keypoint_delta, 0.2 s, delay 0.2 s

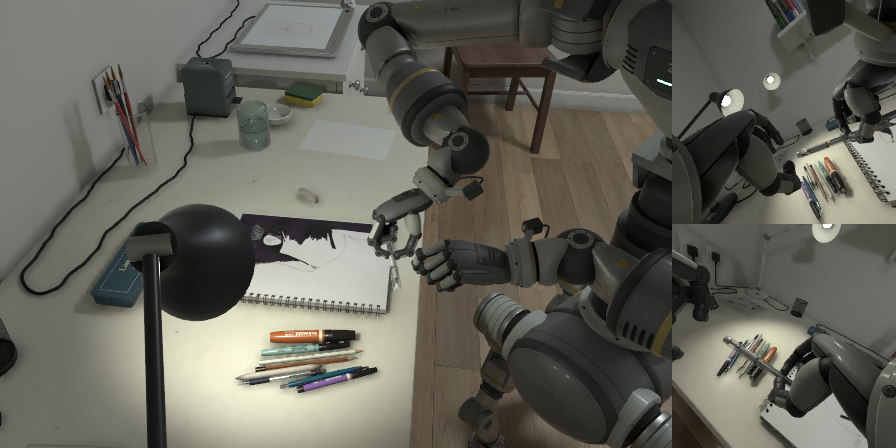R 85 604 696, -11 91 -40, -98 -16 -8, 0, tips 17 29 91, 16 45 92, 6 38 53, -8 37 46, -18 35 43. L 126 564 609, -66 74 15, 76 65 12, 14, tips 14 -21 91, 14 -58 91, 5 -37 62, -9 -34 56, -18 -33 50. Camera 725, 0 61 79, 100 0 0

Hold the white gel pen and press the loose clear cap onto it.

R500500500504501500495500499t499508495i501492495m500500499r500500500l500500500 L505495494503503500496497499t500500500i500499500m500500500r500499499l501500499
